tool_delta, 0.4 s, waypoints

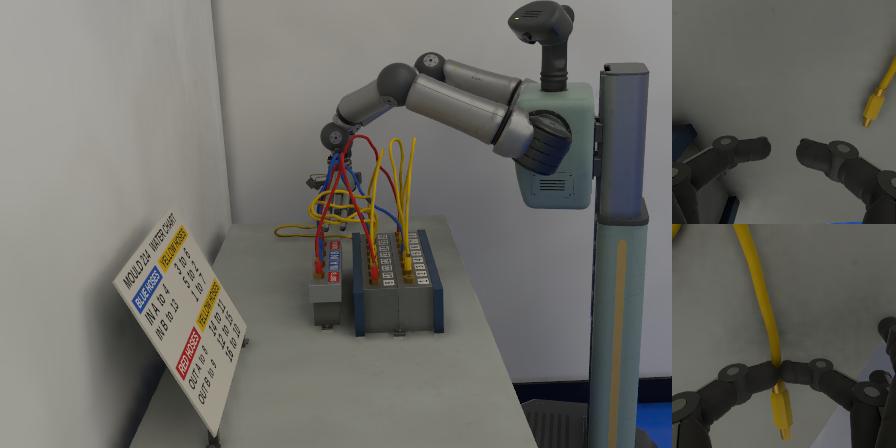R -7 696 2299, 3 100 4, -38 -3 92, 0, tips 0 -13 130, 23 77 145, 0 4 133, -23 77 145. L -4 640 2071, 9 99 -8, 32 5 95, 17, tips 0 18 129, 23 -102 129, 0 -17 131, -23 -102 130. Base. Camera 726, -2 30 95, 100 5 0

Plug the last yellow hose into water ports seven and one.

R500499526497494500500t500507495i500507497m500490491r500507497 L500500500500500500501t500501500i500500500m500501500r500499500 B499500500
